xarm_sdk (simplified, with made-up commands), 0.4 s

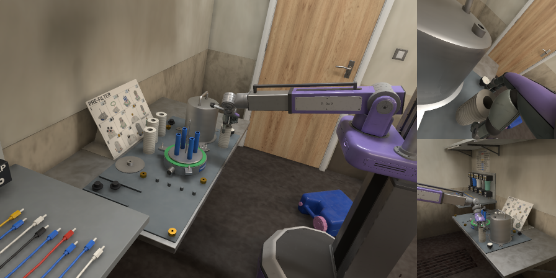R 662 -204 826, 0 0 -100, -13 -99 0, 74, tips 15 3 122, 24 92 122, 7 92 123, -8 31 78, -18 33 70. Base. Camera 532 1252 1555, 13 -86 -49, -96 -22 14
arm.set_servo_cartesian([662.5, -204.4, 826.2, -180.0, -0.1, -7.3])
arm.set_gripper_position(674)
arm.move_thumb(15.1, 3.1, 121.8)
arm.move_index(24.0, 91.7, 122.1)
arm.move_middle(6.6, 92.3, 122.8)
arm.move_ring(-8.4, 31.3, 77.9)
arm.move_little(-18.2, 32.6, 69.9)
base.move(0.0, 0.0, 0.0)

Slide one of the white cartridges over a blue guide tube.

arm.set_servo_cartesian([662.1, -204.8, 825.8, -180.0, -0.1, -7.3])
arm.set_gripper_position(556)
arm.move_thumb(15.1, 9.2, 121.8)
arm.move_index(24.0, 78.9, 123.2)
arm.move_middle(6.6, 85.2, 122.8)
arm.move_ring(-8.5, 31.4, 77.3)
arm.move_little(-18.0, 32.8, 70.4)
